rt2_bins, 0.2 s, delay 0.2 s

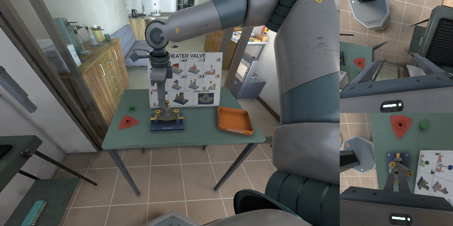R 540 -161 139, 0 0 -100, 89 -46 0, 13. L 542 315 236, 0 0 -100, 0 100 0, 128. Camera 131 -32 468, 68 -28 -68, -38 -93 0

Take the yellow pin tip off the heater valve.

0 128 161 113 128 128 107 255 128 128 128 128 128 128 0
